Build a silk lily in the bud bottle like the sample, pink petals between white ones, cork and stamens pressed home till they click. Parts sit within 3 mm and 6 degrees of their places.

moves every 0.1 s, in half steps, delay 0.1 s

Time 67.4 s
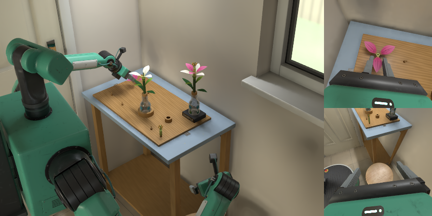C534 R524777549482561577592484535110e483785441 L445786754551576541562500422027e347723674

L501432488500494500500
L504418472500490500500
L506410456500488500500
L509412440500486500500
L512420431500484500500
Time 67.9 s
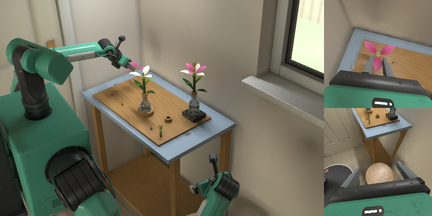C534 R524776549482561577592484535110e482785441 L447762743547576546570499429027e340715673

L514428423500482500500
L516434417500482500500
L515436413501480498500
L515442411500480500500
L518448407500482500500
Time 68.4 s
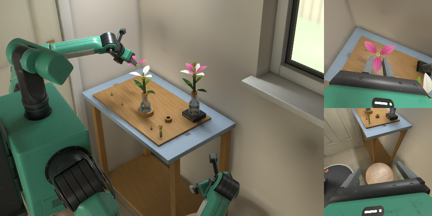C534 R524776549482561577592484535110e483785441 L451746721538575554582499443027e339712673

L519452406500482500500e533498509
L518456403500482500500
L518460403500482500500
L516466407498484499500
L517474413498488501500
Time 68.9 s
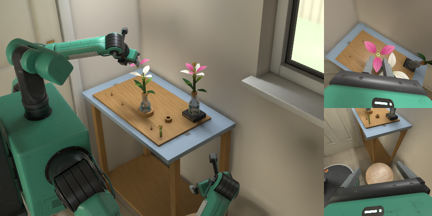C534 R524777549482561577592484535110e483785441 L456735695530575559590498457027e348713676

L516480423499490502500
L513484433500492500500
L510490445500494500500
L506494456500494500500
L506496466
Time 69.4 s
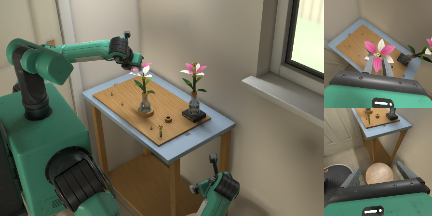C534 R524777548482561577592484535110e483785441 L459732681525575561593499463027e360715677

L505498476500498500500
L499498487
hold
L499498498
hold
hold
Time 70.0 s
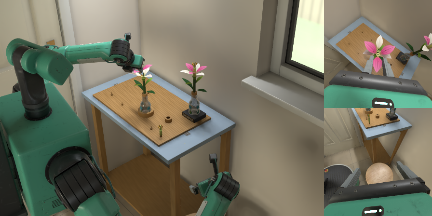C534 R524777548482561577592484535110e483785441 L459732678525575561593499464027e362715677

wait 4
L502498509
L507498519498502501500
L509502526
L509504526
L507504521
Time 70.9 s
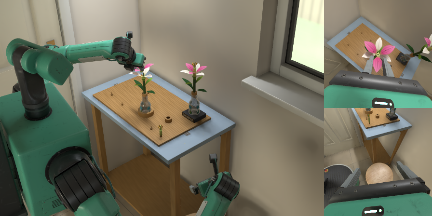C534 R524777548482561577592484535110e483785441 L461733683525576560593499463027e362716677

L504504514500502500500
L501506504e496496501
L500508500
L498506499
L498506499
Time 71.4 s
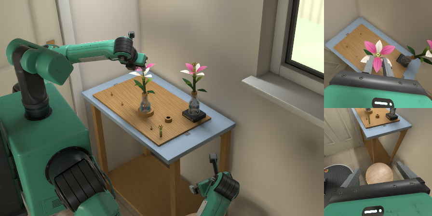C534 R524777548482561577592484535110e483785441 L462735686525576560593499462027e361715677

L499508498
L499510498
hold
hold
hold
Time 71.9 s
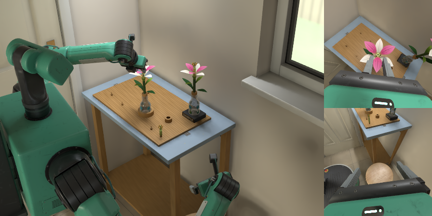C534 R524777548482561577592484535110e483785441 L462737686525576560593499462027e361716677

L499506498
L499514498
L499514498
L499508498
L499504498
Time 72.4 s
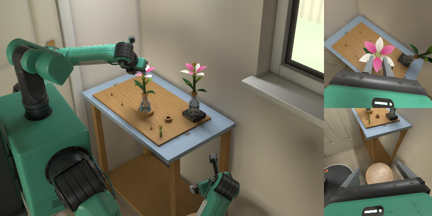C534 R524777548482561577592484535110e483785441 L462740686525576560593499462027e360717677

L499500498500500500510
hold
hold
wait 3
L495484488
L490470476
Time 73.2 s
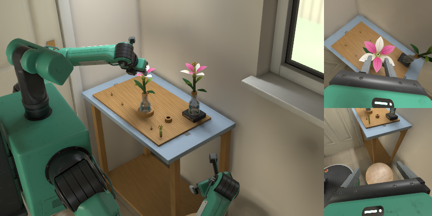C534 R524777548482561577592484535110e483785441 L462740685525576560593499462037e360717677

L488462461
L490464447
L501486432498500499500
L514516421
L525540420498498501500e563522497
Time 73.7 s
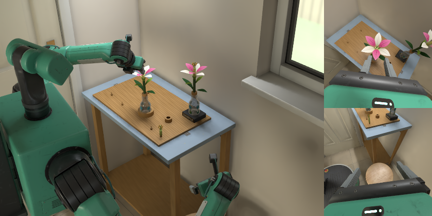C534 R524776548482561577592484535110e483785441 L461734672526576559593498462037e367717677

L532556420e568510497
L535564423e568502495
L534568426498500501500e569494493
L535574431e569494491
L536576440e570496487
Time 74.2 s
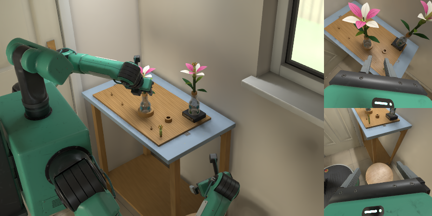C534 R524777548482561577592484534110e482785441 L471754649524578558593499463037e386718676

L534574447498500499500e563510485
L529568456
L523560469
L518550482498500499500
L512536495
